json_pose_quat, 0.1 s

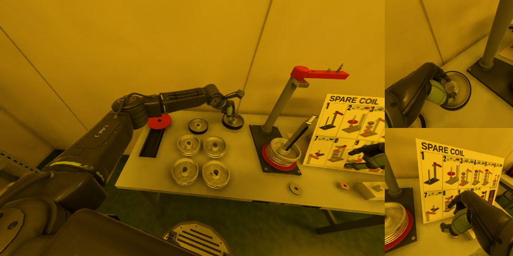R 477 -422 134, 27 31 -91, 88 -47 10, 29, tips 15 16 124, 15 77 126, 6 43 74, -10 41 66, -22 40 59. L 633 -27 81, -6 -42 -90, -99 14 0, 18, tips 15 -24 124, 15 -68 125, 7 -45 63, -10 -42 57, -22 -42 51. Base. Head 17 45. Camera 100 22 516, 67 21 -71, 30 -95 0
{"right": {"position": [0.477, -0.422, 0.134], "rotation": [0.062, -0.834, -0.511, -0.199], "gripper": 0.029, "thumb": [0.015, 0.016, 0.124], "index": [0.015, 0.077, 0.126], "middle": [0.006, 0.043, 0.074], "ring": [-0.010, 0.041, 0.066], "little": [-0.022, 0.040, 0.059]}, "left": {"position": [0.633, -0.027, 0.081], "rotation": [0.167, 0.640, -0.736, 0.143], "gripper": 0.018, "thumb": [0.015, -0.024, 0.124], "index": [0.015, -0.068, 0.125], "middle": [0.007, -0.045, 0.063], "ring": [-0.010, -0.042, 0.057], "little": [-0.022, -0.042, 0.051]}, "base": [0.000, 0.000, 0.000], "head": [0.302, 0.792]}

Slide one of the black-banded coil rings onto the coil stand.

{"right": {"middle": [0.006, 0.043, 0.073], "ring": [-0.010, 0.041, 0.067]}, "left": {"position": [0.611, -0.049, 0.122], "rotation": [0.163, 0.662, -0.716, 0.147], "gripper": 0.003, "thumb": [0.017, -0.045, 0.118], "index": [0.018, -0.047, 0.118], "middle": [0.007, -0.045, 0.062], "ring": [-0.010, -0.042, 0.056], "little": [-0.021, -0.041, 0.052]}}
